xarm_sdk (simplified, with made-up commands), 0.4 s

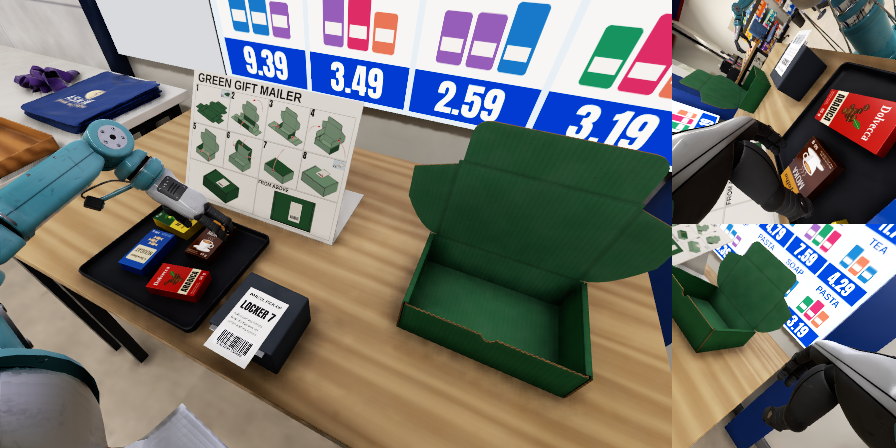R 478 -339 145, 31 14 -94, 85 40 34, 42, tips 15 18 124, 21 75 126, 4 75 125. L 404 534 62, 25 6 -97, -25 97 0, 76, tips 15 -1 125, 21 -92 125, 4 -92 125. Base. Head 34 45. Camera 166 46 542, 59 40 -70, 56 -83 0
right.set_servo_cartesian([478.2, -339.3, 144.5, 159.9, 0.2, 114.9])
right.set_gripper_position(372)
right.move_thumb(15.0, 18.1, 124.2)
right.move_index(21.2, 74.9, 125.6)
right.move_middle(4.3, 75.3, 125.5)
left.set_servo_cartesian([404.0, 533.8, 61.6, -179.9, 15.0, -165.7])
left.set_gripper_position(677)
left.move_thumb(14.8, -1.0, 124.5)
left.move_index(21.2, -92.3, 125.1)
left.move_middle(4.0, -92.5, 125.1)
base.move(0.0, 0.0, 0.0)
head.move(34.2, 44.8)

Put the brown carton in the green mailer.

right.set_servo_cartesian([478.1, -339.4, 144.5, 159.8, 0.1, 114.9])
right.set_gripper_position(370)
right.move_thumb(15.0, 17.7, 124.2)
right.move_index(21.2, 75.2, 125.1)
left.set_servo_cartesian([403.6, 534.7, 28.9, -180.0, 15.1, -165.7])
left.move_thumb(14.8, -0.8, 124.6)
left.move_index(21.2, -92.5, 125.1)
left.move_middle(4.1, -92.7, 125.1)
